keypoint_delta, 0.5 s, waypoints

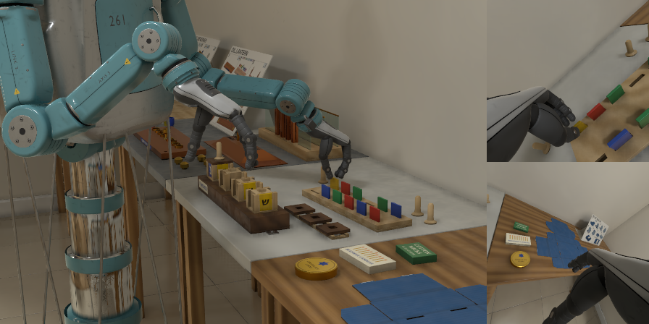R -48 312 1334, 0 100 0, 89 0 -45, 96, tips 15 -12 123, 21 106 124, 4 106 125. L 209 497 1927, 0 100 0, -91 0 -41, 12, tips 16 -33 124, 21 -60 126, 4 -60 125. Base. Camera 553, -1 23 97, 100 3 0

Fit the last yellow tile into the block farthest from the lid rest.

R500500500 L500515500511501504490501494t499495500i500509500m500508500 B500500500
